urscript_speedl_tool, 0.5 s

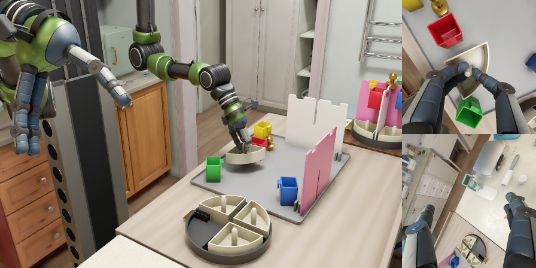R -171 185 442, 36 73 -59, -90 44 -1, 126, tips 0 -75 146, 12 74 147, -12 74 147. L 123 538 1049, 28 95 12, 38 0 -92, 5, tips 0 12 145, 12 -9 147, -12 -10 147. Base. Camera 629, -1 43 90, 100 3 0

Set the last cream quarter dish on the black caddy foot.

speedl(in_tool([0.000, 0.000, 0.001, 0.00, 0.00, 0.00]), a=5) # right
rq_move(0) # right
set_thumb([0.000, 0.000, 0.000]) # right
set_index([0.000, 0.000, 0.000]) # right
set_middle([0.000, 0.000, 0.000]) # right
speedl(in_tool([-0.071, 0.164, -0.135, -0.16, 0.06, 0.92]), a=5) # left
rq_move(255) # left
set_thumb([0.000, 0.000, 0.000]) # left
set_index([0.000, 0.000, 0.000]) # left
set_middle([0.000, 0.003, -0.002]) # left
set_base([0.000, 0.000, 0.000])
